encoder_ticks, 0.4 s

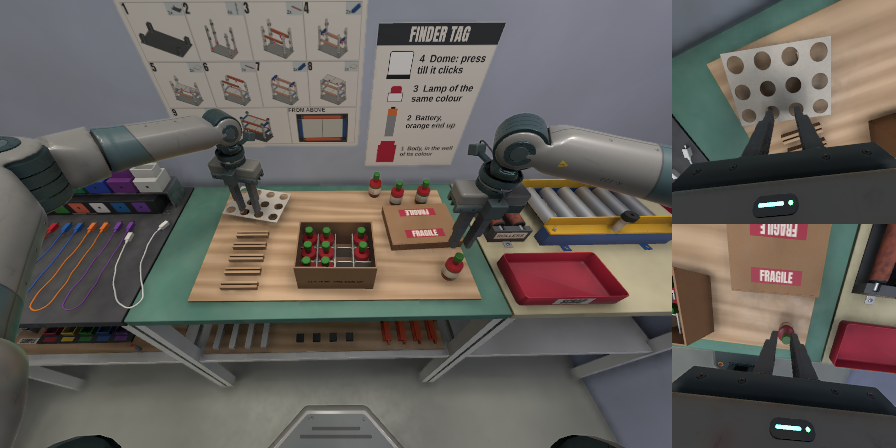R joints 86 57 -87 122 -92 91 -116, 509 -294 136, 0 1 -100, 0 -100 -1, 23. L joints 87 37 -98 80 89 -80 31, 701 264 60, 1 0 -100, -22 -98 0, 38. Torso joints 690. Base. Head 0 48. Camera 135 -1 613, 67 0 -74, 0 -100 0
3029,2702,1063,3432,1005,3082,731,23,3037,2465,934,2957,3059,1143,2399,38,690,0,0,2048,2048,2591

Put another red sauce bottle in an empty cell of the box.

3027,2713,1063,3431,1002,3083,720,23,3037,2465,934,2957,3059,1143,2399,38,690,0,0,2048,2048,2591
